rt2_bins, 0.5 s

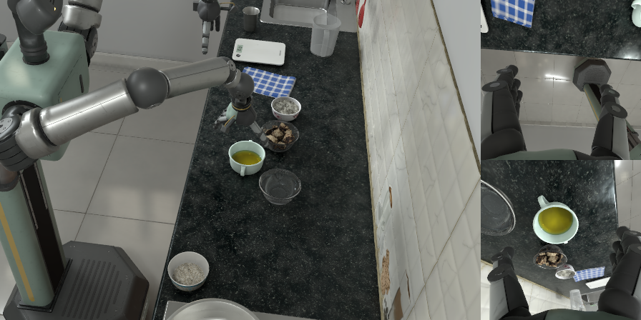R 602 165 166, 6 23 -97, -91 42 5, 126, tips 0 -85 138, 23 87 138, 0 87 138, -23 87 138. L 440 496 296, 0 0 -100, 0 -100 0, 126, tips 0 76 145, 23 -74 147, 0 -74 147, -23 -74 147. Camera 668 -1176 1345, -3 72 -69, 99 11 6

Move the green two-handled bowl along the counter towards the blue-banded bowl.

0 138 141 103 137 115 192 0 128 121 125 128 131 127 128 131 127 128 131 127 128 128 128 128 128 128 0 128 128 128 128 128 128 128 128 128 128 128 128
